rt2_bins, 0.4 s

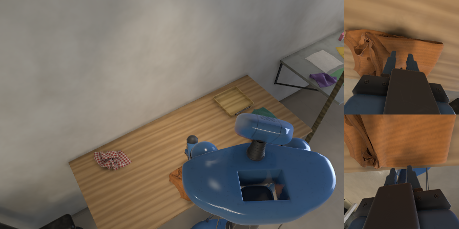R 291 105 903, -8 15 -98, 50 -85 -17, 30. L 460 235 902, 0 0 -100, 51 -86 0, 30. Base. Camera -655 351 2741, 64 1 -77, -3 -100 -3

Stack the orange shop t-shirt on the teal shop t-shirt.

0 128 128 128 128 128 128 174 128 128 128 128 128 128 175 156 80 128
